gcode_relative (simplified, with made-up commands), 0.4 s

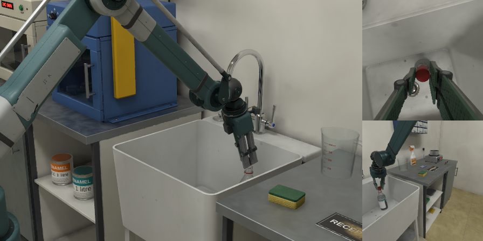R 770 724 284, 23 22 -95, 51 -86 -8, 33. Camera 654 -1242 1128, -6 94 -34, 100 7 0

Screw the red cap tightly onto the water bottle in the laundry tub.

G91 G1 X6.7 Y5.1 Z-10.5 A-0.3 B0.6 C0.1 S23.1
